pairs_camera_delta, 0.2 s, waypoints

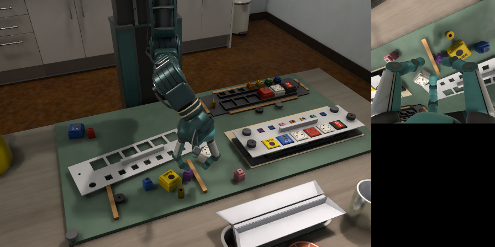R 27 101 893, 1 79 62, -87 -30 40, 41, tips 0 -29 152, 25 14 152, -24 14 152. Base. Camera 1457, -1 -79 -61

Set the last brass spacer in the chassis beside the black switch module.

position x=-31 y=+37 z=-34 rotation rx=-0.5 ry=+10.9 rz=+8.8 thumb thumb_x=+0 thumb_y=+0 thumb_z=+0 index index_x=+0 index_y=+0 index_z=+0 middle middle_x=+0 middle_y=+0 middle_z=+0 | base forward=+0 left=+0 turn_left=+0.0
